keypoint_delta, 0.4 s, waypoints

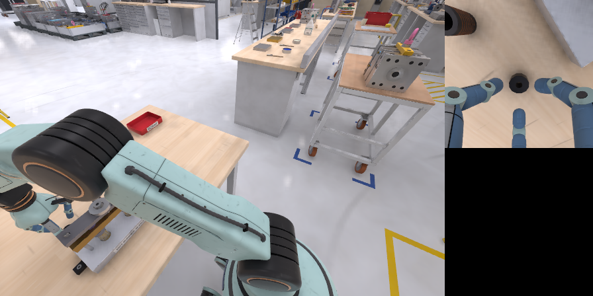R -515 558 216, -1 100 0, -16 0 -99, 46, tips 0 -31 147, 27 16 146, -26 16 147. Base. Head -66 45. Camera 1467, 0 70 71, 100 0 0

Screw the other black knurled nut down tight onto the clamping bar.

R501533500499500500498500500t500500500i500500500m500500500
